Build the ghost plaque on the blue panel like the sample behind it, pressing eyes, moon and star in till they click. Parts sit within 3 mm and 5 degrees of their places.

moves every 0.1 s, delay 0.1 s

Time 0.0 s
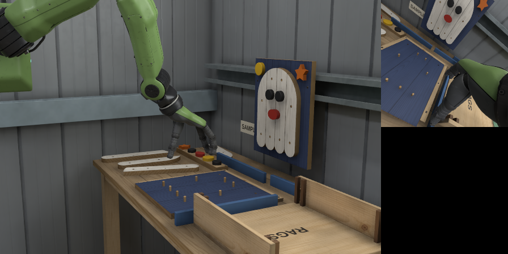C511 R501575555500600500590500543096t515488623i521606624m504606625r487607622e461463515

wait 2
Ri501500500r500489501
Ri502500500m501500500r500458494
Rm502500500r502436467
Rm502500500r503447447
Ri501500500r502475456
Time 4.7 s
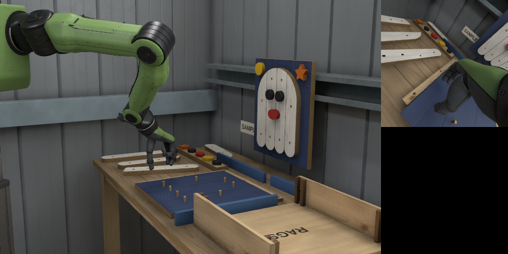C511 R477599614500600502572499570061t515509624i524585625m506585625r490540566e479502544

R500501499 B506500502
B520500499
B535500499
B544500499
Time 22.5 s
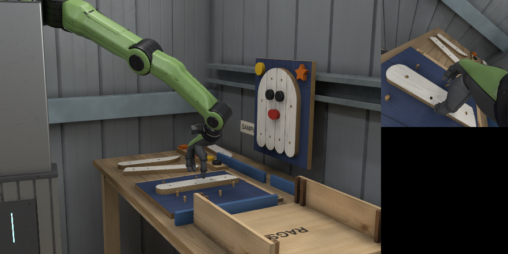C511 R507602604499600500456500590062t515508624i524585626m506585625r490540566e468511597

hold
hold
hold
hold
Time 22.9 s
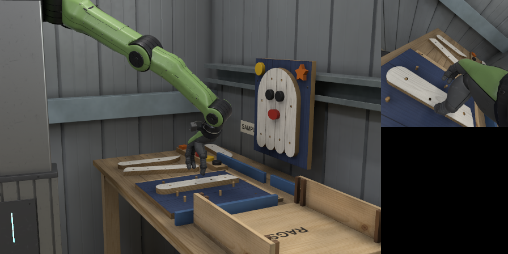C511 R507601604499600500456500590062t515508624i524585626m506585625r490540566e467509597

B500500496
B500500482
B500500463
R500499498 B500500448
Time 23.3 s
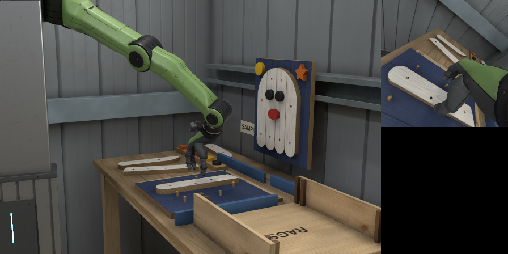C511 R507601602499600500458500591062t515508624i524585626m506585625r490540566e468509595

R500500497 B500500441
B500500443
B500500453
B500500469
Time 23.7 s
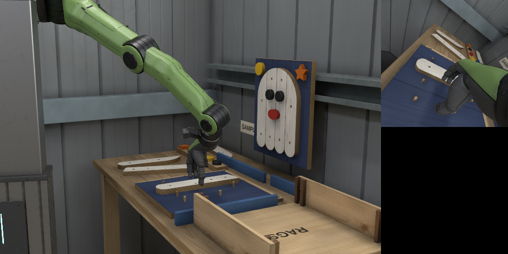C511 R506601576499600500474500597062t515508624i524585626m506585625r490540566e466509577

R500499502 B500500486
R500500503
R500500502
hold
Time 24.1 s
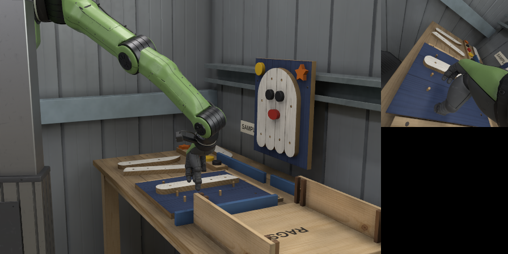C511 R505601568499600500480500598062t515508624i524585626m506585625r490540566e465509571

hold
hold
R499500509501499501500
R498501520501497503500
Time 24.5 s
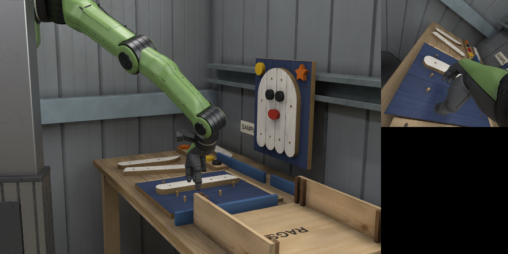C511 R505601568499600500480500598062t515508624i524585626m506585625r490540566e465509571

R496502532501495504500
R494502541501495506500
R492502548501495506500
R491502550501494505500
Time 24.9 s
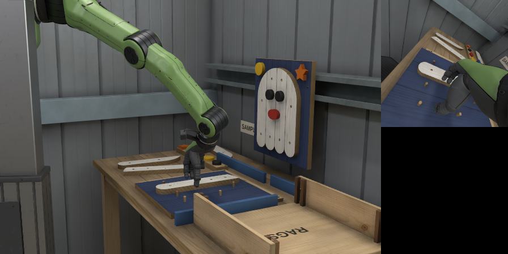C511 R503602581492600501474497596062t515508624i524585626m506585625r490540566e469505574

R489502552501495504500
R488502551501496504500
R486503551500497503500
R485503551499497501500
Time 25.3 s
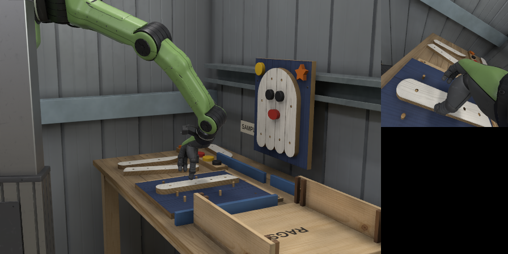C511 R498603604485599502467494594062t515508624i524585626m506585625r490540566e475500581

R483504551499498500500
R481505550499500499500
R480506549499502497500
R479505548499503496500
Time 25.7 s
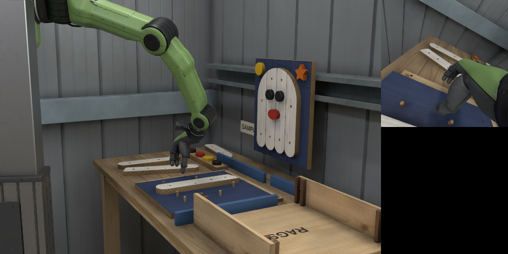C511 R491605626485599499464495593062t515508624i524585626m506585625r490540566e479496589

R477504548499505495500
R477502547500507494500
R478501542500508493500
R481499535501508494500
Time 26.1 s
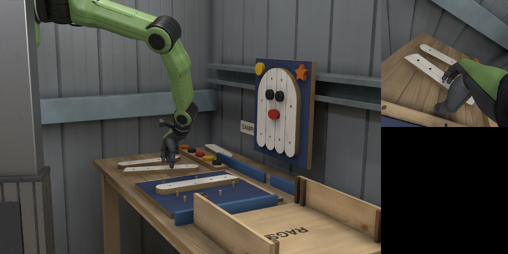C511 R481606647492600498471499596062t515508624i524585626m506585625r490540566e481495594

R486498526501507495500
R491498516501505496500
R495499508
hold
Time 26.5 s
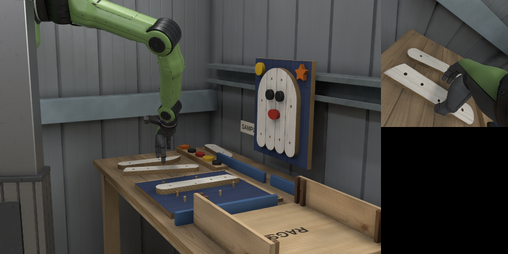C511 R475606659500600499481501598062t515508624i524585626m506585625r490540566e481497596

hold
hold
R500503500
R500509500e500510499
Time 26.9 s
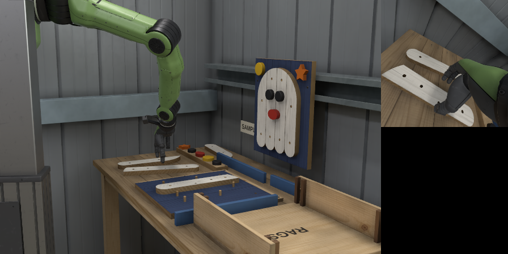C511 R475606660500600500481500598062t515508624i524585626m506585625r490540566e481497596

R500517500e499517499
R500521501e500522499
R500520501e500521500
R500514501e500515500
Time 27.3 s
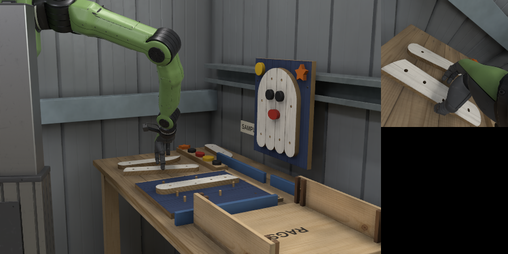C511 R475613660500600500481500598062t515508624i524585626m506585625r490540566e481504596

R500506500
hold
hold
hold
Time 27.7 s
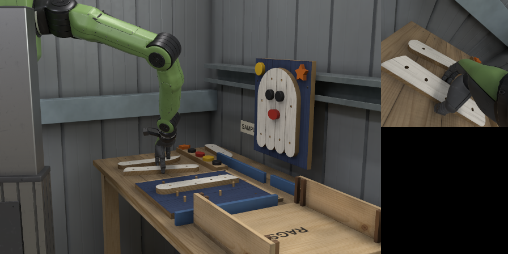C511 R475616660500600500481500598062t515508624i524585626m506585625r490540566e481508596

hold
Rt500505500i500495500m500495500
hold
R499500500t500505500i500495500m500495500
Rt500504500i500495500m500495500
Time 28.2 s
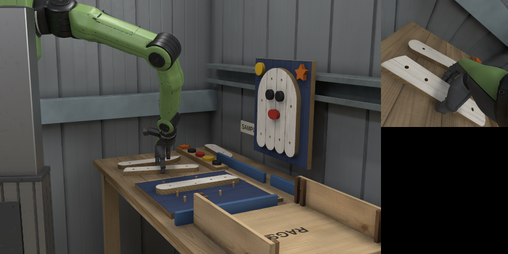C511 R475616660500600500481500598054t515512624i524580626m506581625r490540566e481508596

Rt500504500i500495500m500495500
Rt500499500i499500500m500495500
Rt501504500i499499500m500499500
Rt501509499i499497499m500498499r500500497
Rt501511499i500496499
Ri500495499m500496499r500500497
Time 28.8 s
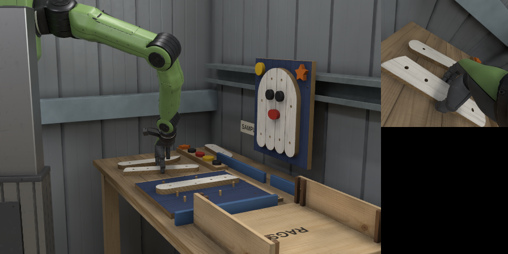C511 R475616660500600500481500598050t515514624i523578625m506578625r490540564e481508596

Rr500500497
hold
Rr500500497
R500499500
R500494500r500501497e500494500
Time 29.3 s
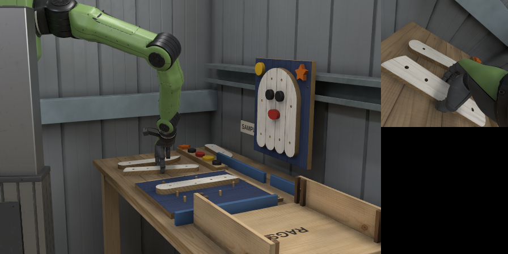C511 R475616660500600500481500598049t515514624i524578625m506578625r490540561e481508596

R500486500e500486500
R499478500e501479502
R499474500t500509499r500501498e502475503
R499476499e501477501
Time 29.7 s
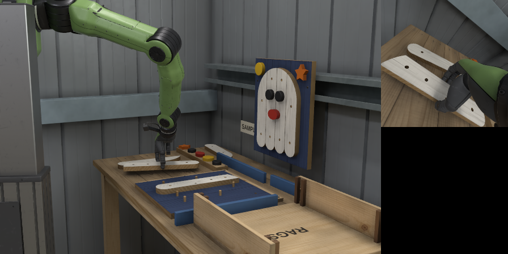C511 R475610660500600500481500598049t515514624i524578625m506578625r490541558e481502596

R500482499e498483497
R500491499501501500500e498493497
Re499499499
hold
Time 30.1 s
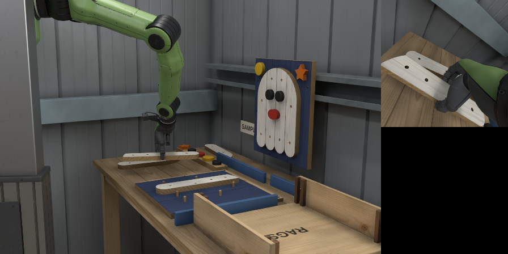C511 R475603660500600500482500598049t515514624i524578625m506578625r490542556e481495596

hold
hold
hold
B500500495
B500500485
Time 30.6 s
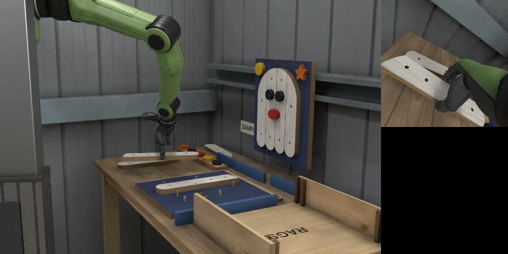C511 R475603660500600500482500598049t515514624i524578625m506578625r490542556e481495595

B500500472
B500500459
R501500499 B500500449
B500500441
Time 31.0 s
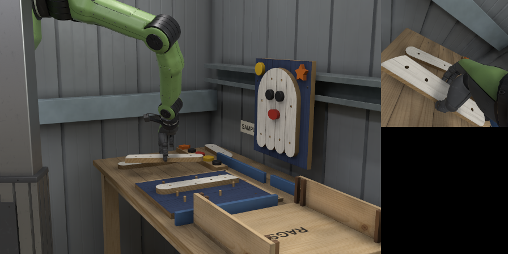C511 R479603651500600500489500599049t515514624i524578625m506578625r490542556e481495586

R500500499 B500500434
B500500428
B500500425
B500500425
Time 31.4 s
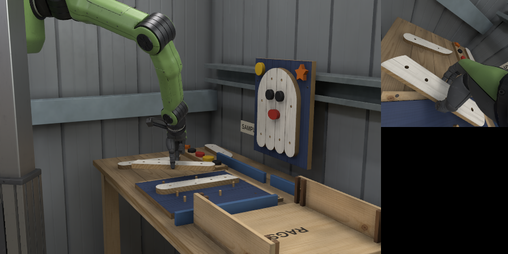C511 R488603626500600500509500600049t515514624i524578625m506578625r490542556e476495563

B500500426
B500500429
B500500435
B500500442
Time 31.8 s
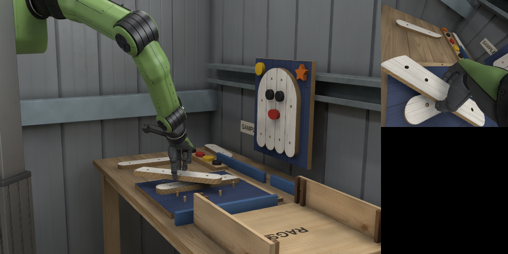C511 R492603597500600500531500595049t515514624i524578625m506578625r490542556e466495538

B500500452
B500500462
R500499502 B500500474
B500500486
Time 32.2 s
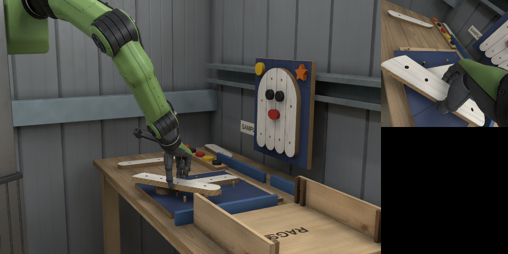C511 R491603577500600500546500589049t515514624i524578625m506578625r490542556e456495522

R500499502
hold
hold
hold
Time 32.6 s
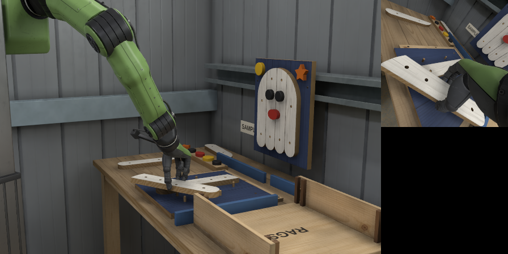C511 R490603574500600500548500588049t515514624i524578625m506578625r490542556e454495520

hold
R501499502499503500500
R503499505499507500500
R506499508499511500500
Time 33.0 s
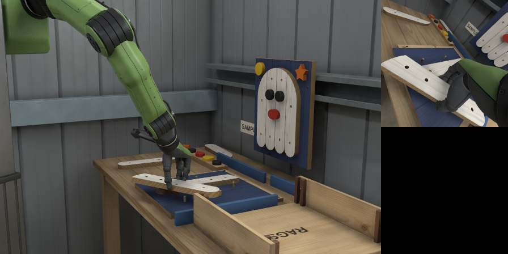C511 R491603575500600499551501586049t515514624i524578625m506578625r490542556e455495520

R507499509499515500500
R508499509499517500500
R508499509499518499500
R508499508500518499500
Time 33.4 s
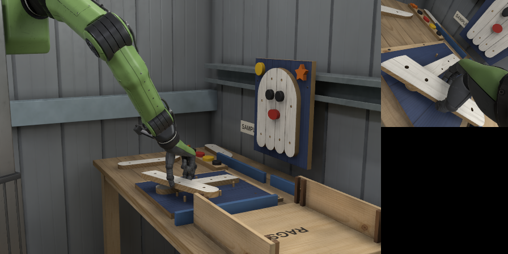C511 R494602578500600498569501572049t515514624i524578625m506578625r490542556e454497521

R508499507500518499500
R507499507500518498500
R507499506500518498500
R507499506501519498500
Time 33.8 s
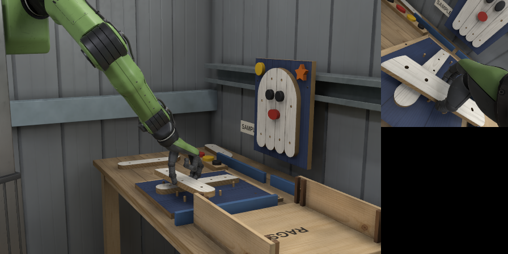C511 R497602581501600498586500550049t515514624i524578625m506578625r490542556e451503521

R507500505501519498500
R506500505501518499500
R507499505501518499500t502509499m500495499r500501499
R507499505500518499500
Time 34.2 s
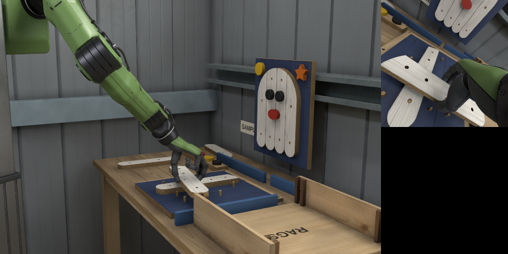C511 R500602583502600499597498524049t515514624i524578625m506578625r490542556e447511523

R507499505500518499500
R507499505501519499500
R507499504501519499500
R507499504500518500500
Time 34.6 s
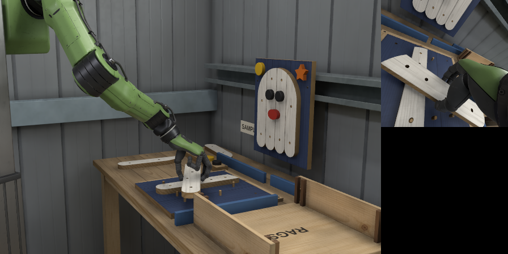C511 R503602585503600499600497495049t516514624i524578625m506578625r490543555e444519528

R507499504500518500500
R506499504501518500500t499509499
R506499503501518500500
R507500503500519500500
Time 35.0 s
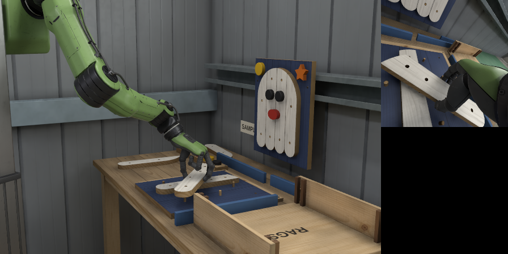C511 R506602587503600499595497468049t516514624i524578625m506578625r490543555e443527536

R507500504500519501500
R506500504500518501500
R506501503500518500500
R506502503501518501500
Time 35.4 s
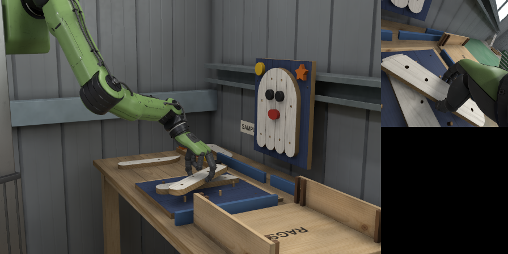C511 R509602588501600499582498442049t515514624i524578625m506578625r490543555e444533545

R506502504500518501500
R505503504500518501500
R505504503500518501500
R505504503500517501500
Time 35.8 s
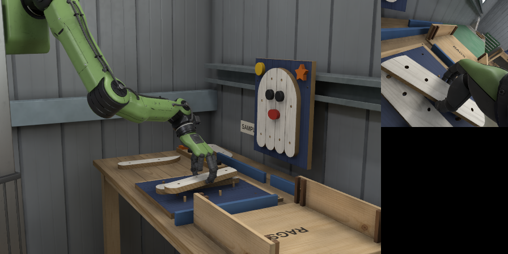C511 R511604590500600499562500422049t515514624i524578625m506578625r490543555e446537555

R504503503500514501500
R503502502499511501500
R501501501499508500500
hold
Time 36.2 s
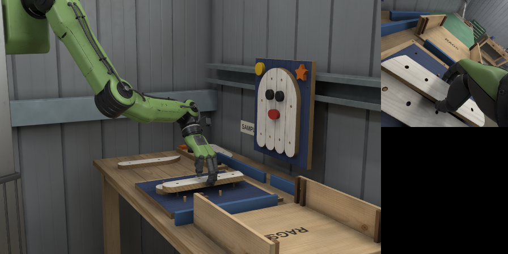C511 R513606591498600499545500411049t515514624i524578625m506578625r490543555e449539565

hold
R501499500
hold
R501499500500500500500
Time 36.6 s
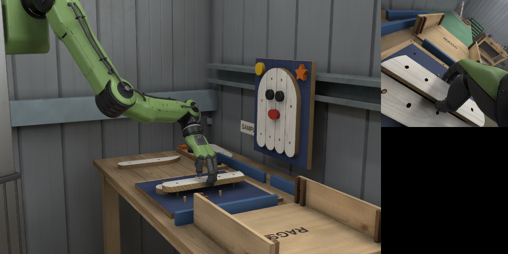C511 R513606591498600499544500410049t515514624i524578625m506578625r490543555e449539565

hold
hold
hold
R499502500
R499506500e500506499
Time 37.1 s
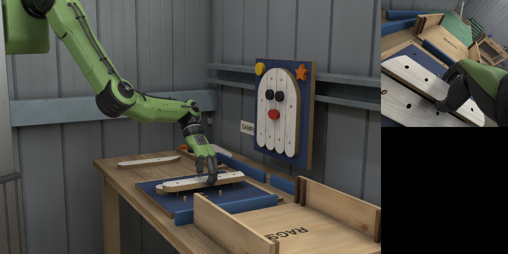C511 R513606591498600499544500410049t515514624i524578625m506578625r490543555e450539566

R499509501e500510499
R500507501e500509500
hold
hold
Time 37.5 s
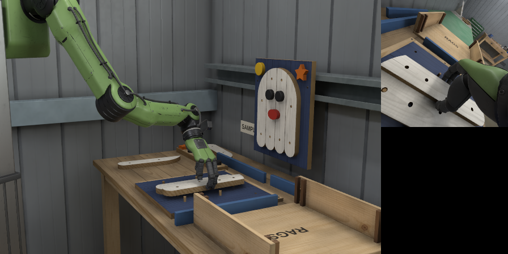C511 R513608591499600499544500410049t514515624i524578625m506578625r490543555e450542566

hold
hold
Rt501504500i500497500m500497500
Rt501500500i500499500m500499500
Rt500498500i500501500m500501500
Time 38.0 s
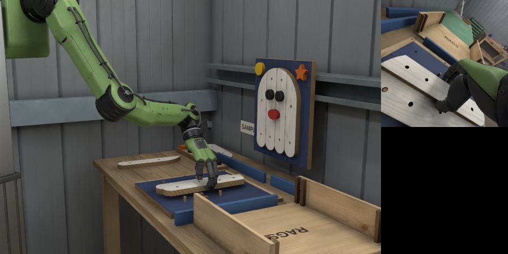C511 R513608591498600499544500410049t514515624i524579625m506579625r490543555e450542566

Rt500497500i500503500m500503500
Rt500495500i500504500m500504500
Rt501494500i500505500m500505500r500499503
Rt501493501r500499505
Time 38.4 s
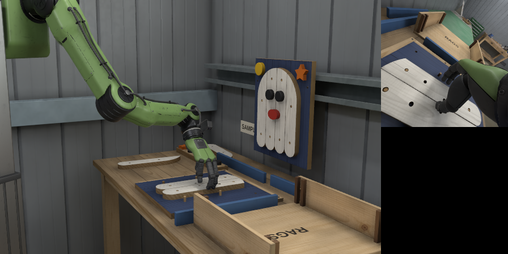C511 R513609592498600499544500410054t514514624i524582625m506582626r490543555e450542566

Rt502493501i500502500m500502500r500499506
Rt502494501r500499505
Rt502494500r500499505
Rr500499504
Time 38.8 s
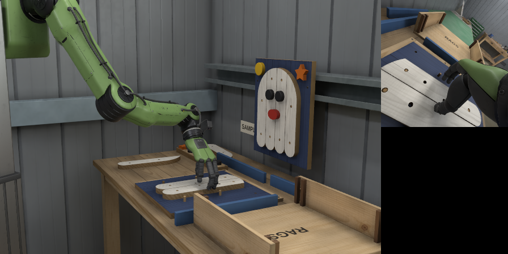C511 R513608592499600499544500410061t515509625i524585625m507585625r490541562e450542566

Rr500499503
hold
Rt501499500
hold
R500498498t501500500
R500492498e499491498
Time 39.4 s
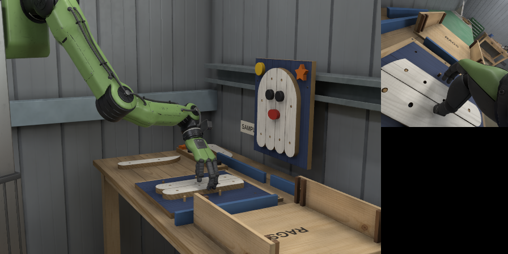C511 R513609592498600499544500410064t515506624i524585625m507585625r490540566e450542566

R500483498t500502500e499482499
R499479499t499503500e499478499
R499483499e499482499
R500490499e500490499
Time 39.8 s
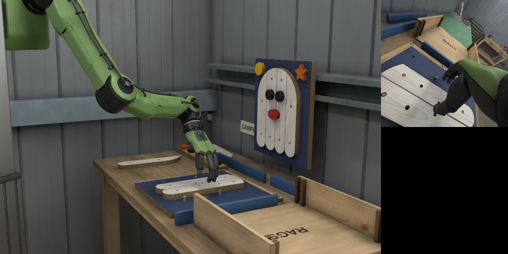C511 R513601591498600499544500410062t516508624i524585625m507585625r490540566e450536566

R500497500
hold
hold
hold
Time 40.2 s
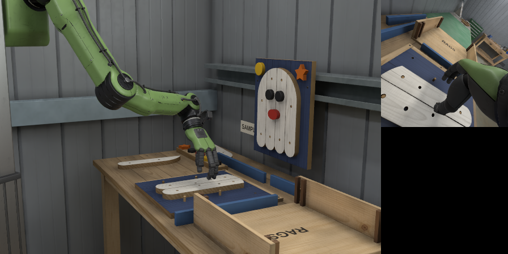C511 R513600591498600499544500410061t515509624i524585625m507585625r490540566e450533566

R504492503500499500500
R510485507500497500500
R516477510499495500500
R520471513499495500500
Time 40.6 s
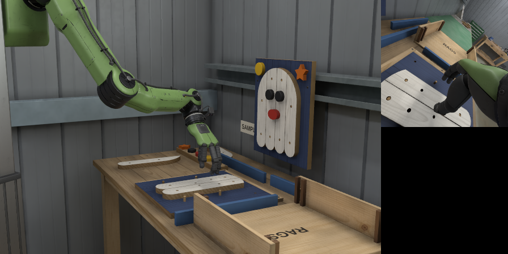C511 R516596593499600499547499412061t515509624i524585625m507585625r490540566e451532566

R524465515499494500500
R525461515499493500500
R525460516499493500500
R526460516500493500500
